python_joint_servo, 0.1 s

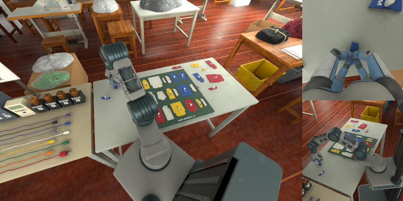R joints 27 -11 47 79 0 54 -19, 660 -206 24, 0 0 -100, 100 4 0, 5, tips 0 -12 156, 13 0 157, 0 13 157, -11 0 157. Torso joints 580. Base. Head -48 54. Camera -11 109 722, 39 -44 -81, -74 -67 0
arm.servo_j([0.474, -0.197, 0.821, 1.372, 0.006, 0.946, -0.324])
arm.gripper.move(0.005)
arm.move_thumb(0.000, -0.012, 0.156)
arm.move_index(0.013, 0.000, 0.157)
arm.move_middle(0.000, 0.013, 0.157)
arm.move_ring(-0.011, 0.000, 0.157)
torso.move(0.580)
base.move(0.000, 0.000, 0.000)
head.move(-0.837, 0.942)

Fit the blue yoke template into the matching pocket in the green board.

arm.servo_j([0.473, -0.196, 0.803, 1.370, 0.006, 0.966, -0.324])
arm.gripper.move(0.000)
arm.move_thumb(0.000, 0.007, 0.144)
arm.move_index(-0.017, 0.000, 0.136)
arm.move_middle(0.000, -0.018, 0.136)
arm.move_ring(0.019, 0.000, 0.135)
base.move(0.000, 0.000, -0.001)
